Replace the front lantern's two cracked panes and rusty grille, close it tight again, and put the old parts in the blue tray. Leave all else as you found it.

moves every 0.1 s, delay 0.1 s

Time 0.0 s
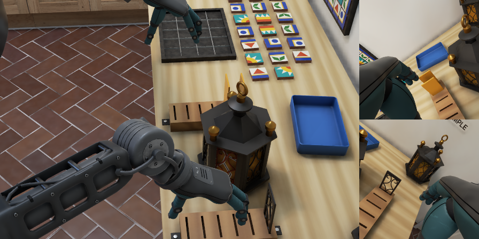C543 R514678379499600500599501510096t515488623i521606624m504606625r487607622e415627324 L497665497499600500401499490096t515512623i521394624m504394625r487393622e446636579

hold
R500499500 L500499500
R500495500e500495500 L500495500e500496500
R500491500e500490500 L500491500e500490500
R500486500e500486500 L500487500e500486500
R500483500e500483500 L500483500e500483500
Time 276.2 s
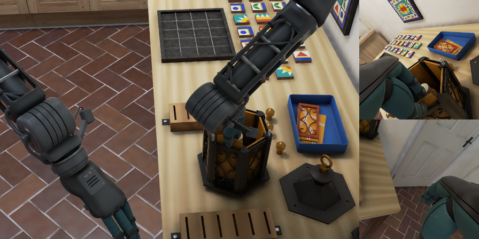C543 R470685379500600500578500437096t515488623i521606624m504606625r487607622e387603447 L531693440502600507462507408000t515462624i525449626m507448625r490457556e572594458

hold
Lt500509501
Lt499510500
Lt498508500
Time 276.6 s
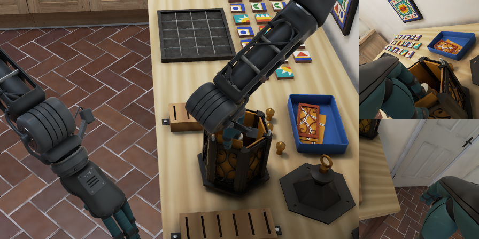C543 R470685379500600500578500437096t515488623i521606624m504606625r487607622e387603447 L531693440502600507462507408008t514470624i524447626m506447626r490457556e572594458

Lt499504500
Li500501500m500501500
hold
Li499501500m499501500
hold
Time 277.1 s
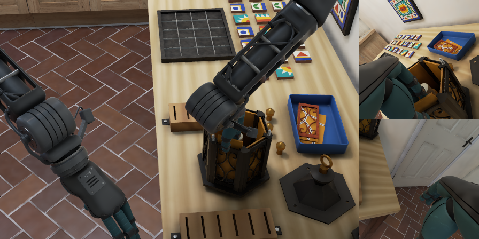C543 R470685379500600500578500437096t515488623i521606624m504606625r487607622e387603447 L531693440502600507462507408016t513478624i524446627m506446627r490457556e572594458

hold
L500502499i500501500m500501500
L500505499
L499507500
L499509500i499501500
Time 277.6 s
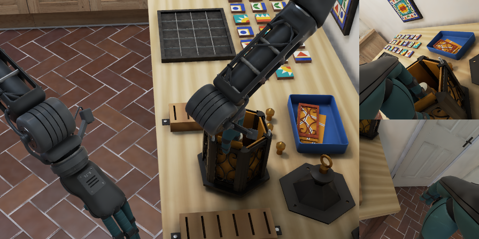C543 R470685379500600500578500437096t515488623i521606624m504606625r487607622e387603447 L531694440502600507462507408017t513478624i524446627m505446627r490457556e572594458

L500510499
L500509499m499501500
L500507499e496501498
L499506500e497500498
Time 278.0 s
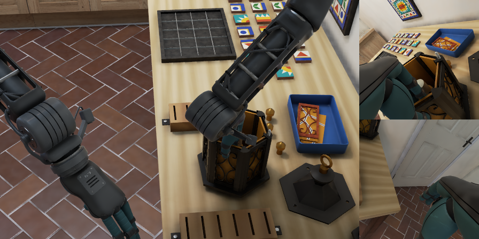C543 R470685379500600500578500437096t515488623i521606624m504606625r487607622e387603447 L531698440502600507462507408017t513478624i523446627m505445628r490457556e569596458

Li499500500
hold
L500500499
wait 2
L500500500m500501500
